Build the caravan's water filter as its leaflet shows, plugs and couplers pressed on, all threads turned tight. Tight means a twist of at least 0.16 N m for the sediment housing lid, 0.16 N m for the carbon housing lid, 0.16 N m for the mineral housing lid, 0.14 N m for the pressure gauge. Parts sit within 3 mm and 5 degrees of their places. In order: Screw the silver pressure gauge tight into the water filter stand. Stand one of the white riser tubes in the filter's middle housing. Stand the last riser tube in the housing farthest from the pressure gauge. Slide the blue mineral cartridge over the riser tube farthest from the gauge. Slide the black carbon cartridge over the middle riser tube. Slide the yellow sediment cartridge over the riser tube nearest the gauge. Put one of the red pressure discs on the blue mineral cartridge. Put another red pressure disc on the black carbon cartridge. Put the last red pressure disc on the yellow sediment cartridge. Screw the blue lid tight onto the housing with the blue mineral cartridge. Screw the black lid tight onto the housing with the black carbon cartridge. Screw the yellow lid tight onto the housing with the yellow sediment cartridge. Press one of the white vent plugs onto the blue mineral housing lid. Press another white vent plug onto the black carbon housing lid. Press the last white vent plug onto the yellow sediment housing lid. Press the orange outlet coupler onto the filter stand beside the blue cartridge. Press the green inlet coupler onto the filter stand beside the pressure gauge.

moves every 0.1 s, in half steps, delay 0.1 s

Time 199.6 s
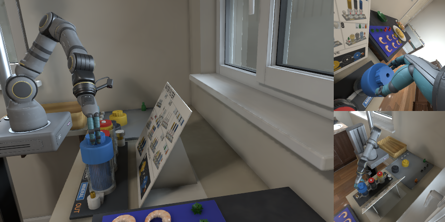C518 R446567412499600501544501410066t512500605i517578605m503579605e391485490

R502496500500412498500e416460398
R500492498500416498500
R500492498500416498500
R500496500500412498500
R502496500500396498500
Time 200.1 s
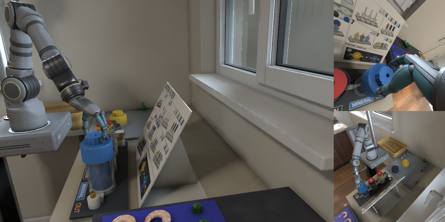C518 R446567412499600500590501456066t512500605i517578605m503579605e378480473

R502498500500378498500
R502498498500366498500
R500500498502362498500
R498502498502362500500
R498502498502362500500
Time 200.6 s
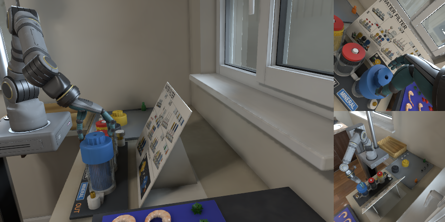C518 R446566412500600500592500540066t512500605i517578605m503579605e386486462

R498502498500364500500
R498504498502368500500
R498508500502380500500
R500512500502400500500
R500510500500438500500
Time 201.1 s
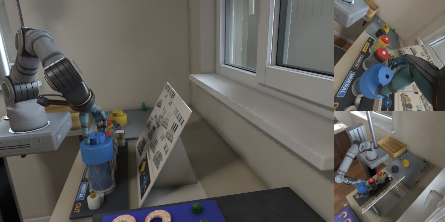C518 R446567412500600500510500600066t512500605i517578605m503579605e399506446

hold
hold
hold
hold
Rt500505500i500494500m500494500
Rt500511500i500488500m500489500
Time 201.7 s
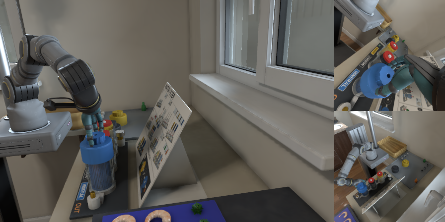C518 R446568412500600500497500600063t512501605i517577605m503577606e401508445

Rt500511500i500488500m500488500
Rt500510500i500495500m500493500
Rt500498500i500501500m500498500
Rt501509499i500493499m500497499
Rt501520497i500486498m500493498
Rt502528495i500481497m500491498
R502500500500520500500m500491498
R502500502500552500500t501528494i499480497m501488498e485468517
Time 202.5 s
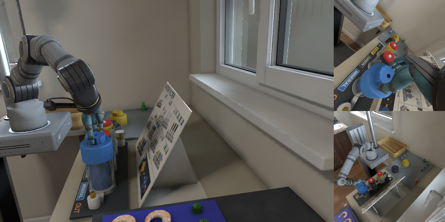C518 R446568412500600500498500600046t513509605i518568605m503568605e401508445

R502500502500588500500
R502500502500616500500
R502500502500632500500
R502500502500638500500
R502500500500640500500
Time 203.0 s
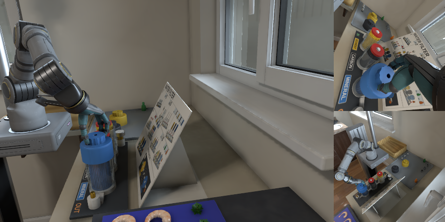C518 R446568412500600500567500574046t512508605i518567606m504567606e391493455

R502500500500640500500t503530493i499482496m500490497
R502500500500640502500
R500502500500640502500
R500502500500628502500
R500502502500612500500
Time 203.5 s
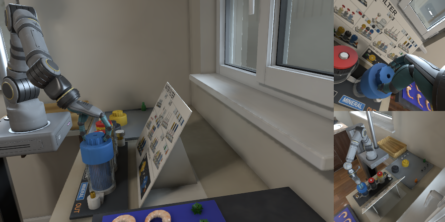C518 R446568412499600501597501477045t512510604i518567605m503568605e379481470

R502502500500596500500t504527494i499480496m500488497e514496559
R502504500500590502500
R502504500498590504500
R502502500498594504500
R502500500498604504500
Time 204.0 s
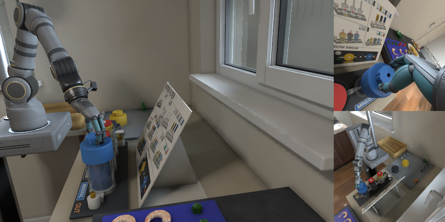C518 R446569412501600502556501417045t513510604i519568605m503568605e389484488

R502500500498618504500
R504500500498630504500
R504500500498638504500
R502500500500640504500
R502500500500642504500
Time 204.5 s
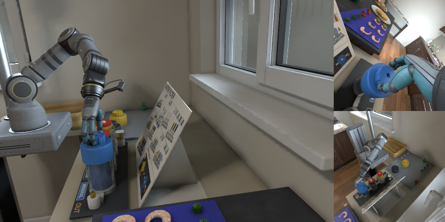C518 R446568411501600500467501406045t513510604i519568605m503568605e414512502

R500502500502642502500
R500502500502640502500
R500502502502632502500
R500502502502618504500
R500500502502588502500
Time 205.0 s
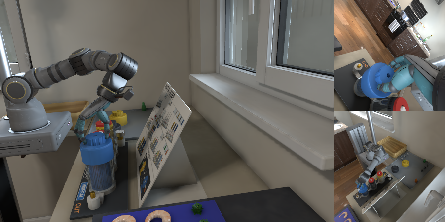C518 R446569411501600499402501482045t513510604i519568605m503568605e422524478

R500500502504548502500
R502500502502518500500
hold
Rt501527494i498480496m501488498
hold
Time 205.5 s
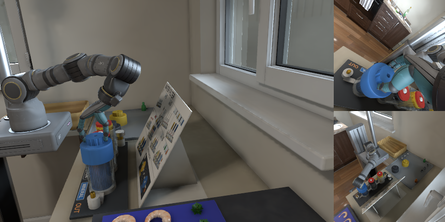C518 R446569411500600500401500512045t514510604i519568605m503568605e422525471

Rt500514498i499489499m501494499
Rt501500500i501500500m499500500
Rt500499500i501501500m500501500
Rt500499500i500501500m500501500
Rt500498500i500501500m500502500
